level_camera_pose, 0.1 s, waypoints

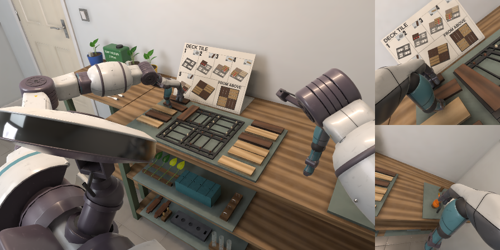R 327 476 504, 0 100 0, 86 0 51, 119, tips 21 -14 152, 30 130 154, 6 130 155. L -108 707 1225, 7 99 9, -67 11 -74, 49, tips 21 -24 153, 30 -94 155, 6 -93 154. Base. Camera 753, -3 57 82, 100 6 0
R582619376500600500586500551119t500500500i500500500m500500500 L473677556507599509433511426049t500500500i500500500m500500500 B500500500

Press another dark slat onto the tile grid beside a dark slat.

R582619376500600500586500552119 L472678556507600507433510426051t500501500m500499500
